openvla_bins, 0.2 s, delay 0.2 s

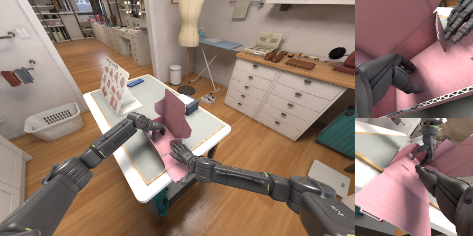R 17 219 648, -13 56 82, -50 -75 43, 25, tips 47 87 62, 23 121 81, 5 130 84, -14 120 83, -33 103 71. L -106 105 740, -1 75 67, -74 44 -51, 42, tips 13 -12 105, 17 -67 105, 3 -66 105, -11 -67 102, -23 -68 92. Base. Head 0 43. Camera 1403, 0 -74 -68

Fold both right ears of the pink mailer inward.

120 125 131 128 141 140 80 128 128 128 128 128 128 128 128 128 128 128 128 128 128 128 128 128 128 128 128 128 142 128 128 128 128 128 128 128 128 128 128 128 128 128 128 128 128 128 128 128 128
